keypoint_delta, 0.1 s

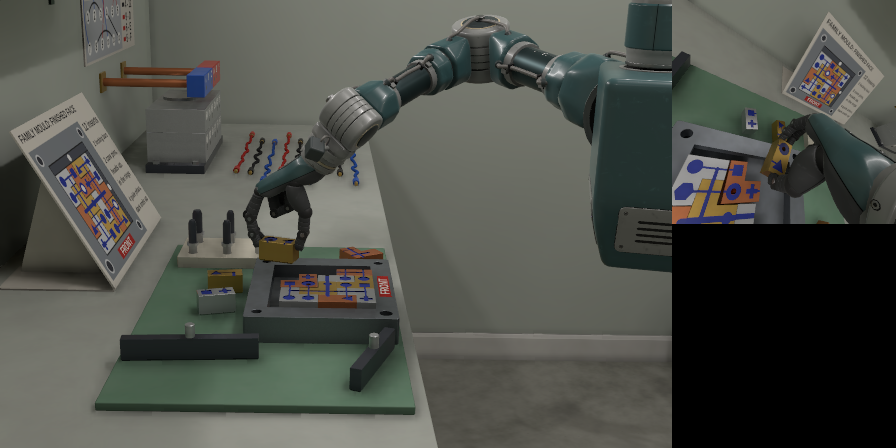R -80 417 1307, -1 100 1, -95 -1 32, 50, tips 15 14 124, 24 79 125, 6 79 125, -10 43 56, -22 42 51. Base. Camera 1382, 1 29 96, 100 -2 0

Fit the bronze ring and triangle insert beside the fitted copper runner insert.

R550499515487501512511501487t503530493i499485498m500486497r500500500l501500500 B500500500
